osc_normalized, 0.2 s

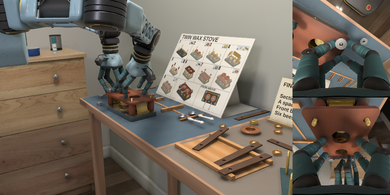R 439 -169 911, -2 46 -89, -100 -5 0, 60, tips 19 -38 131, 19 38 131, -19 37 131, -19 -38 131. L 412 -58 902, 0 0 -100, -50 86 0, 18, tips 18 17 131, 19 -17 131, -19 -5 127, -19 6 127. Base. Camera -62 -1103 1179, 49 83 -27, 85 -52 -3

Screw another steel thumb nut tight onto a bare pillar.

[0.000, 0.000, 0.000, 0.000, 0.000, 0.000, 0.19, 0.000, 0.000, 0.000, 0.000, 0.000, 0.000, 0.000, 0.000, 0.000, 0.000, 0.000, 0.000, 0.000, 0.000, 0.003, 0.000, 0.000, 0.000, 0.72, 0.000, 0.110, 0.043, 0.000, -0.162, 0.070, 0.000, -0.068, 0.035, 0.000, 0.075, 0.034, 0.000, 0.000, 0.000]
